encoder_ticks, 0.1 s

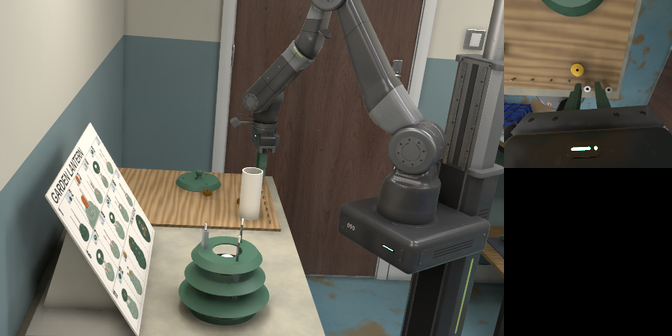R joints 64 45 97 0 39 -42, 203 -435 868, 0 0 -100, -37 -93 0, 24. Torso joints 483. Base. Camera 1223 917 1478, -56 -76 -34, -82 56 9
2771,2556,3149,2049,2487,1574,24,483,0,0,2048

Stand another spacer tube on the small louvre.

2771,2571,3152,2049,2468,1574,24,483,0,0,2048
